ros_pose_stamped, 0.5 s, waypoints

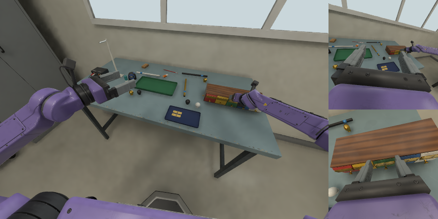R 718 -393 99, 77 -16 -62, -20 -98 1, 64. L 470 203 349, 81 -59 -7, -58 -81 5, 94. Base. Camera 129 9 572, 68 8 -73, 12 -99 0
right_pose: {position: {x: 0.7180, y: -0.3930, z: 0.0994}, orientation: {x: 0.896, y: -0.090, z: 0.433, w: 0.047}}
right_gripper: {position: 0.0642}
left_pose: {position: {x: 0.4702, y: 0.2035, z: 0.3486}, orientation: {x: 0.701, y: -0.209, z: 0.643, w: 0.226}}
left_gripper: {position: 0.0940}
base: {forward: 0.0000, left: 0.0000, turn_left: 0.000}

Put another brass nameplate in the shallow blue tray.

right_pose: {position: {x: 0.7316, y: -0.3970, z: 0.0825}, orientation: {x: 0.893, y: -0.091, z: 0.438, w: 0.047}}
left_pose: {position: {x: 0.4702, y: 0.2037, z: 0.3486}, orientation: {x: 0.701, y: -0.209, z: 0.643, w: 0.226}}
